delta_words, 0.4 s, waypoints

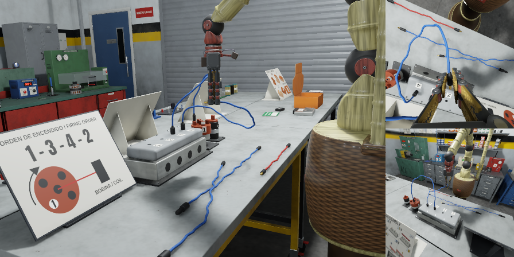R 76 193 1353, -1 100 -1, -8 -1 -100, 14. Base. Camera 480, -1 22 98, 100 4 0

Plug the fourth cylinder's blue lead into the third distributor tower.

R right 52 up 45 away 86 tipnear 1 cw 28 tipright 4 close 14 B500500500
